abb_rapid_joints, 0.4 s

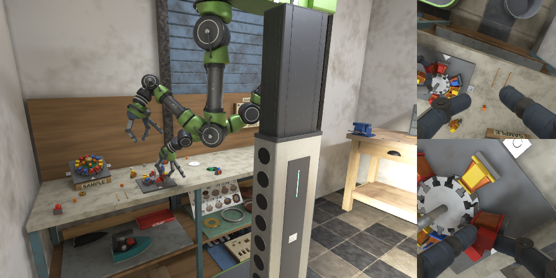R joints -64 26 50 -23 -25 -152, 382 347 64, 15 18 -97, -58 -78 -23, 57, tips 0 -16 145, 12 104 128, -12 12 144. L joints 43 -6 138 -36 -106 -137, 267 481 299, 0 0 -100, -24 97 0, 66, tips 0 21 145, 12 -104 128, -12 -21 147. Torso joints 781. Base. Camera -701 689 519, 85 -48 -23, -50 -87 -1
T_ROB_R: MoveAbsJ [-64.4,26.1,50.4,-23.3,-25.4,-152.4], vmax, fine, tool0;
T_ROB_R: g_MoveTo 57.3;
T_ROB_R: Set_thumb [0.0,-16.4,145.1];
T_ROB_R: Set_index [11.5,103.7,128.1];
T_ROB_R: Set_middle [-11.5,12.2,143.7];
T_ROB_L: MoveAbsJ [43.0,-6.4,137.7,-36.0,-105.8,-137.0], vmax, fine, tool0;
T_ROB_L: g_MoveTo 65.9;
T_ROB_L: Set_thumb [0.0,20.5,145.5];
T_ROB_L: Set_index [11.5,-103.7,128.0];
T_ROB_L: Set_middle [-11.5,-21.3,147.0];
Set_torso [780.6];
Set_base [0.0,0.0,0.0];

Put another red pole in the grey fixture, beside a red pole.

T_ROB_R: MoveAbsJ [-63.8,25.6,48.4,-25.2,-21.1,-148.8], vmax, fine, tool0;
T_ROB_R: g_MoveTo 43.3;
T_ROB_R: Set_thumb [0.0,-12.9,146.3];
T_ROB_R: Set_index [11.5,104.0,128.4];
T_ROB_R: Set_middle [-11.5,0.3,139.0];
T_ROB_L: MoveAbsJ [43.0,-6.3,137.6,-35.9,-105.8,-137.0], vmax, fine, tool0;
T_ROB_L: g_MoveTo 65.3;
T_ROB_L: Set_thumb [0.0,21.1,145.6];
T_ROB_L: Set_index [11.5,-102.9,128.6];
T_ROB_L: Set_middle [-11.5,-21.4,146.9];
Set_base [0.1,0.1,0.0];
